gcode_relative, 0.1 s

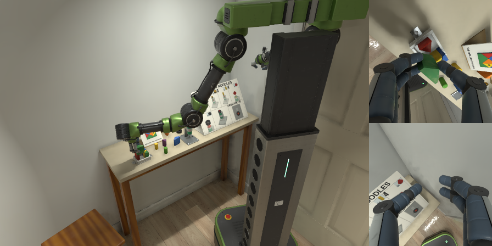R 521 -158 1221, 72 -26 -64, -34 -94 0, 28, tips 0 -23 145, 12 22 147, -12 22 147. L 216 695 925, 26 -13 -96, 92 -25 28, 25, tips 0 21 145, 12 -21 147, -12 -22 147. Base. Camera -1003 625 1791, 84 -15 -51, -19 -98 -3

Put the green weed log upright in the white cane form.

T1 G91 G1 X0.0 Y0.0 Z0.0 A0.0 B0.0 C0.0 S28.1
T2 G91 G1 X0.4 Y-0.5 Z-3.6 A-0.3 B0.1 C-0.3 S10.1
